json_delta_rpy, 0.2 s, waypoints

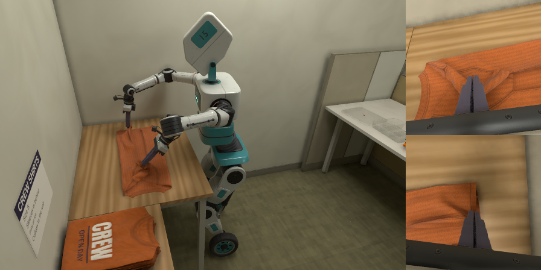R 586 -311 838, 15 -2 -99, -13 -99 0, 2. L 461 162 854, 67 6 -74, 8 -100 0, 3. Base. Camera 352 1398 1771, -15 -84 -52, -99 16 2

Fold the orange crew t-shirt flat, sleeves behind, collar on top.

{"right": {"position": {"x": -10.7, "y": -1.5, "z": -10.0}, "rotation": {"roll": 0.2, "pitch": 2.5, "yaw": 0.3}, "grip": 0.00}, "left": {"position": {"x": -14.6, "y": -1.9, "z": -15.0}, "rotation": {"roll": 0.0, "pitch": 0.8, "yaw": 0.0}, "grip": 0.00}}
